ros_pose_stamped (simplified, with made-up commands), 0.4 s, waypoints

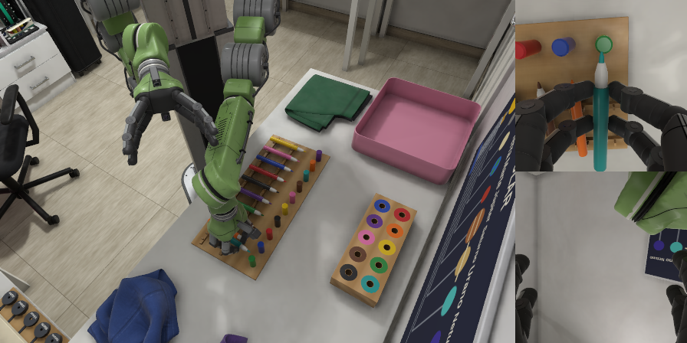R 534 -193 1185, 97 -10 -21, 9 99 -10, 126, tips 18 -74 147, 18 74 147, -18 74 147, -18 -74 147. L 584 -144 840, 0 0 -100, 49 -87 0, 9, tips 18 12 146, 18 -13 146, -18 -13 146, -18 13 146. Base. Camera 983 -192 1634, -57 19 -80, 41 91 -7
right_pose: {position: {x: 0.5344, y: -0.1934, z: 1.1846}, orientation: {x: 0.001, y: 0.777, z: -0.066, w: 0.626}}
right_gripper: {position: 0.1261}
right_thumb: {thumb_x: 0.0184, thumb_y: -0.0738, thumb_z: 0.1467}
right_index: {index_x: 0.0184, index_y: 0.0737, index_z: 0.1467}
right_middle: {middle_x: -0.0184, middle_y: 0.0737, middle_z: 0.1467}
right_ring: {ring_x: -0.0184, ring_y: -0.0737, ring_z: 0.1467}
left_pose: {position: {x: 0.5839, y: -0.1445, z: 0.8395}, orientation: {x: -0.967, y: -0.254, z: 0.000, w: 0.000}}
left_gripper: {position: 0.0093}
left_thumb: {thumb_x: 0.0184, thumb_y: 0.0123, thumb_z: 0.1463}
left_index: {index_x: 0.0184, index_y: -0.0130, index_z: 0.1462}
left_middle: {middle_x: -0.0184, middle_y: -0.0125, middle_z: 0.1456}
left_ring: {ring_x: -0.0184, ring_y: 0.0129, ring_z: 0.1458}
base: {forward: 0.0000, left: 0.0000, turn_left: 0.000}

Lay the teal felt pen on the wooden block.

right_pose: {position: {x: 0.5346, y: -0.1934, z: 1.1845}, orientation: {x: 0.001, y: 0.777, z: -0.067, w: 0.626}}
left_pose: {position: {x: 0.6811, y: -0.0606, z: 0.8981}, orientation: {x: -0.982, y: -0.099, z: -0.159, w: 0.016}}
left_gripper: {position: 0.0000}
left_thumb: {thumb_x: 0.0184, thumb_y: 0.0015, thumb_z: 0.1416}
left_index: {index_x: 0.0184, index_y: 0.0041, index_z: 0.1387}
left_middle: {middle_x: -0.0184, middle_y: 0.0020, middle_z: 0.1389}
left_ring: {ring_x: -0.0184, ring_y: -0.0027, ring_z: 0.1390}
base: {forward: 0.0001, left: -0.0001, turn_left: 0.000}
